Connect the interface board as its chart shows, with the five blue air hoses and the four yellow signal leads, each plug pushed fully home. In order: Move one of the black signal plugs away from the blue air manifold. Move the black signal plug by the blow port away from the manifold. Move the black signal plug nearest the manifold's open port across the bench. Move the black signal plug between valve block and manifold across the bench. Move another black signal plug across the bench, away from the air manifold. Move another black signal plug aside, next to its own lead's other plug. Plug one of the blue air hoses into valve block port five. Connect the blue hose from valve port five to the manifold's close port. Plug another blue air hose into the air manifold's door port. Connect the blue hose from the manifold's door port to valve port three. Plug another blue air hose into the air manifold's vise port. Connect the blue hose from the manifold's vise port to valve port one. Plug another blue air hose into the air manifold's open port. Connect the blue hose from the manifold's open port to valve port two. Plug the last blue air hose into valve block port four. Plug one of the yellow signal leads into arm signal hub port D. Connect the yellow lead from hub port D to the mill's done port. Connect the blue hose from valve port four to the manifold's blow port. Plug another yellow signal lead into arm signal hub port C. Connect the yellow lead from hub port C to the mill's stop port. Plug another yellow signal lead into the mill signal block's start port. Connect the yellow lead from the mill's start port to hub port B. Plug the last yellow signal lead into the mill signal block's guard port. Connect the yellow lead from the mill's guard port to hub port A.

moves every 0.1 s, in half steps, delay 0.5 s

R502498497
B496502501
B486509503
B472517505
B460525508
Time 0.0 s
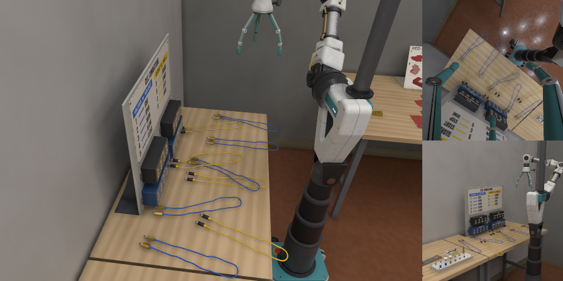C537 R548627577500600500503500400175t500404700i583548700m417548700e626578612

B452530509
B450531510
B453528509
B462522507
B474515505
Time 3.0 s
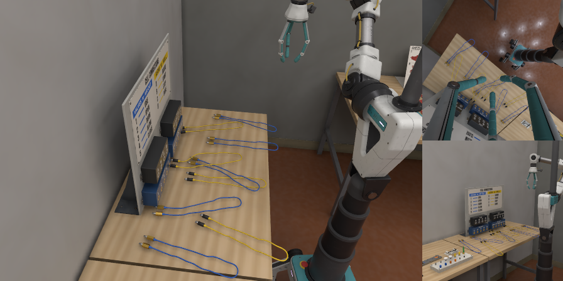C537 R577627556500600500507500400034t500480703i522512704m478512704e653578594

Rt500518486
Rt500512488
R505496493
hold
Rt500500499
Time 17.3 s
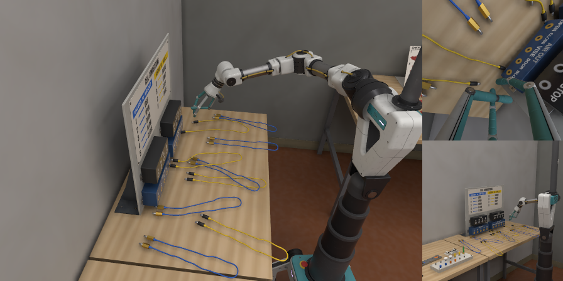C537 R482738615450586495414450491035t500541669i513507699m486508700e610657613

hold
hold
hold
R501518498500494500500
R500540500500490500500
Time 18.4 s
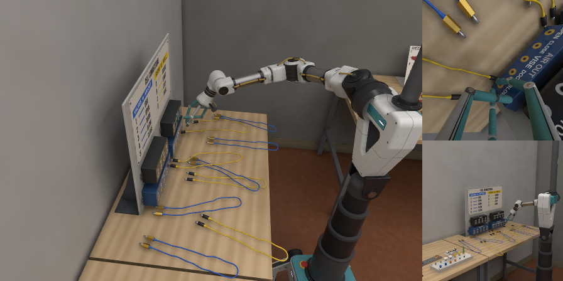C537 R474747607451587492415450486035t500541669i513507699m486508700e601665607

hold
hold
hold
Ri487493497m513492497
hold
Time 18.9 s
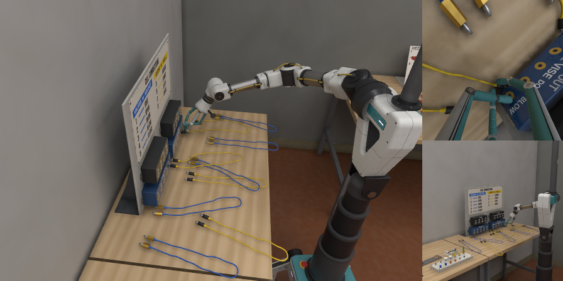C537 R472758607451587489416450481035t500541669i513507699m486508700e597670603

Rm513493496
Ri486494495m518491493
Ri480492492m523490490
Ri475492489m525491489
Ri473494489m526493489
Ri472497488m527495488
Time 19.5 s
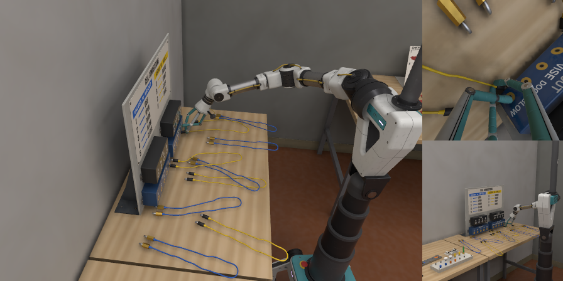C537 R472759607451587489416450481027t500541669i508504699m491505699e597670603

Ri470500488m528498488
hold
hold
hold
R527492497
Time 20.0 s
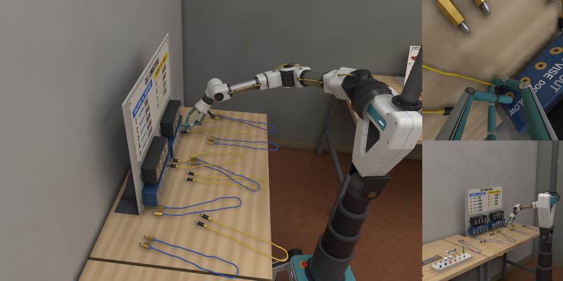C537 R472758607451586489416450481024t500541669i507500698m493501698e596670603

R549484495
R563462500500504500500
R560444508500510500500
R556452522500522500500
R554476538500532500500
R554508545500534500500
R550528547500528500500
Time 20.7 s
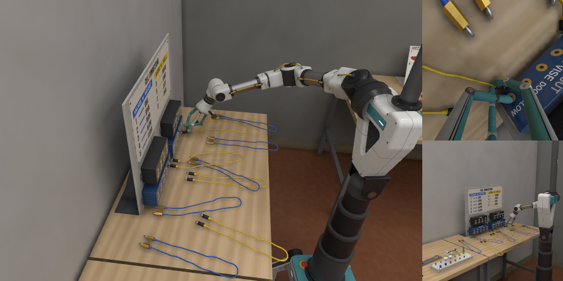C537 R475758607451587489415450481024t500541669i506502698m493502699e599669605

R541536539
R529534528
R520522516
hold
hold
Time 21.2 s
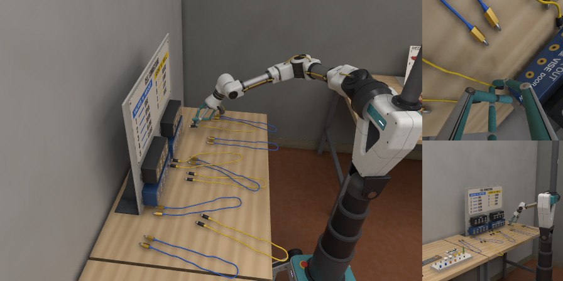C537 R486752613450587497414450494024t500541669i506502698m493502699e611662612

hold
hold
Ri513507500m491505500
Ri511506498m487507499
hold
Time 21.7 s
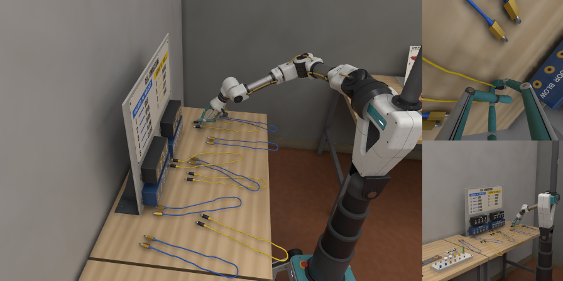C537 R491758619450587500413450500024t500541669i506502698m493503699e614661613

Ri506503500m493504501
Ri499501502m503500501
Ri497500503m506498502
Ri496499502
Ri497499501
hold
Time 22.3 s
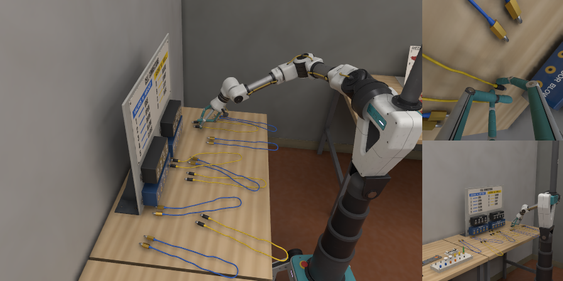C537 R492759619450587500413450500039t500541669i516508696m482509698e614661613

hold
R502474494
R500448490
R495420472500502500500
R489408449
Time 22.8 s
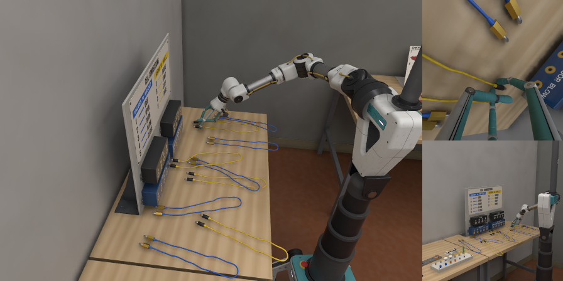C537 R492758619450587500413450500035t500541669i514508699m486507700e614661613

R483406423500504500500
R477412406
R476434388500506500500e472506491
R472454376500508500500e464518485
R472476369500510500500
R470488365500512500500
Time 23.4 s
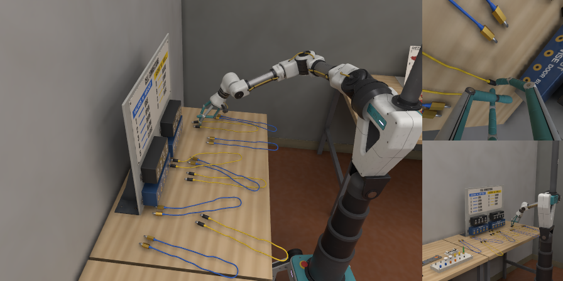C537 R491749616450587500413450500035t500541669i513508699m486507700e615658614

R471494363500512500500
R471496363500510500500
R471496363500510500500
R470500365499510502500
R466506367500510503500
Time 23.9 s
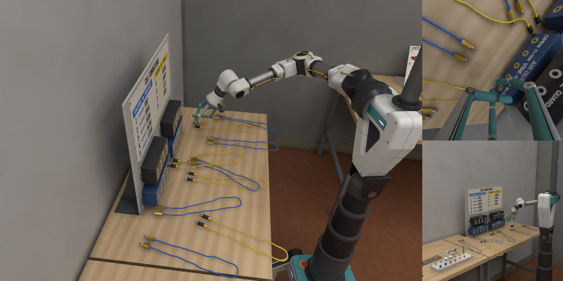C537 R485737595450587503413450504035t500541669i513508699m486507700e610659612

R461512373502508501500e425546433
R457520387502506501500
R457528407
R463534438
R470536467
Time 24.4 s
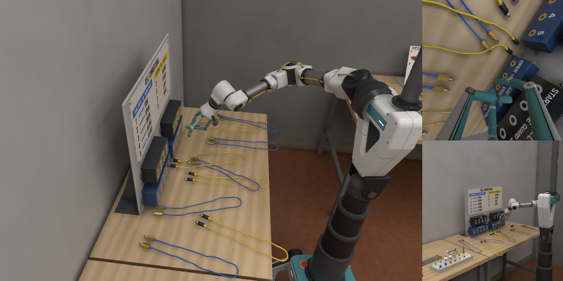C537 R479737568451587506414450511035t500541669i513508699m486507700e597670604

R482526487
hold
R498504499
hold
hold
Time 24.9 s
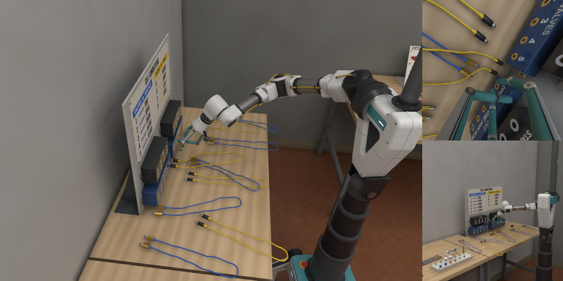C537 R471740549451587509415450514035t500541669i513508699m486507700e584678590

hold
hold
R504516498500502500500
R502538497
R502558497500504500500
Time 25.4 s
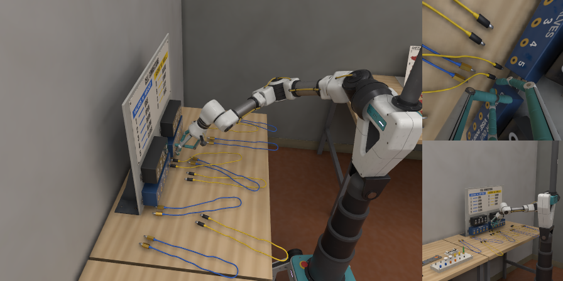C537 R468745546450586509415450514035t500541669i513508699m486507700e582680588

R500562497
R501556498
R502542497
R503524500
hold
hold
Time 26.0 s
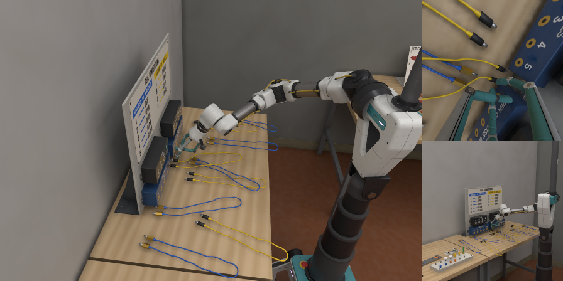C537 R468751546451587509415450515035t500541669i513508699m486507700e582683587

hold
hold
Ri487492497m513493496
hold
Rm511494497
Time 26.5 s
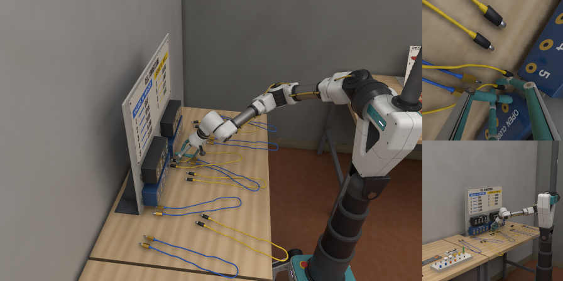C537 R468759546451587509415450516035t500541669i513508699m486507700e582686585

Ri486494495m514494496
Ri480492492m521493493
Ri475492489m524493490
R502500497i474494488m527495488
Ri472497488m528497488
Ri470500488m530500488
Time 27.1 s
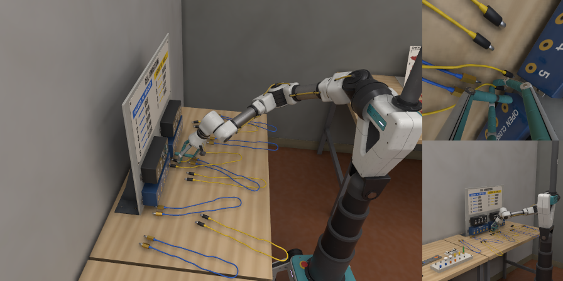C537 R468758546451586509415450516025t500541669i508502699m492502698e583686585

hold
hold
hold
R524488497
R545472495e523484530
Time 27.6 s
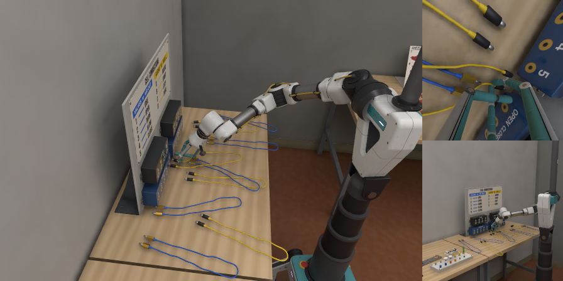C537 R468758546451586510415450516023t500541669i507501698m494500698e582686585

R554440499500502500500e526470543
R553414505500504500500
R562418523500516500500
R578440542500528500500
R596464557498538499500
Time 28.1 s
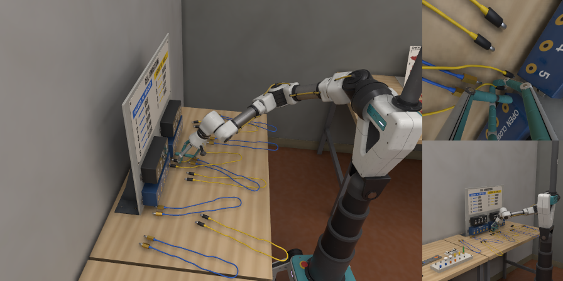C537 R469758546451587509415450516024t500541669i507503699m494503699e583686585

R606476564500540500500
R608480565500542500500
R610484567501542498500e562464551
R608484565501542498500
R608486568501542498500
